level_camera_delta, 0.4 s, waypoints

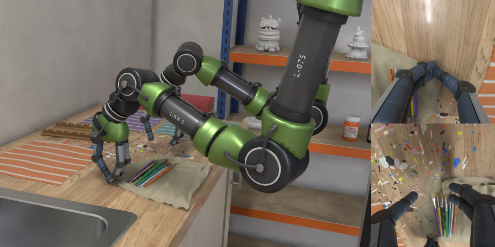R -47 360 1143, 2 100 -1, 92 -2 -39, 55, tips 0 -36 145, 12 36 147, -12 35 147. L -158 399 952, 1 100 -1, -93 2 37, 0, tips 0 6 146, 12 -2 148, -12 -4 148. Base. Camera 1330, 1 27 96, 100 -5 0

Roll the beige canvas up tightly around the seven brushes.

R500512502500501500465t500519500i500481500m500481500 L500500500500499500500t500482491i500515492m500516493 B500500500
